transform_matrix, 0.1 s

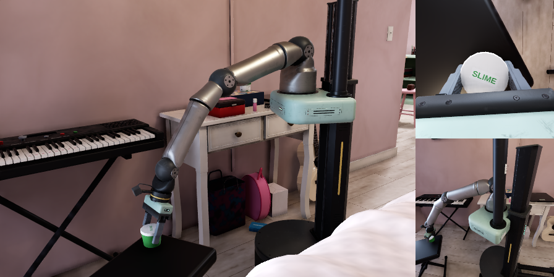R 637 364 522, 29 17 -94, 52 -85 0, 66. Base. Camera 523 1458 1132, -7 -96 -26, -100 8 -3
matrix: 0.803 0.520 0.291 0.637 0.491 -0.854 0.172 0.364 0.338 0.005 -0.941 0.522; gripper: 0.066
base: 0.000 0.000 0.000

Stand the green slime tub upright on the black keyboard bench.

matrix: 0.803 0.519 0.294 0.637 0.489 -0.855 0.175 0.364 0.342 0.003 -0.940 0.513; gripper: 0.056
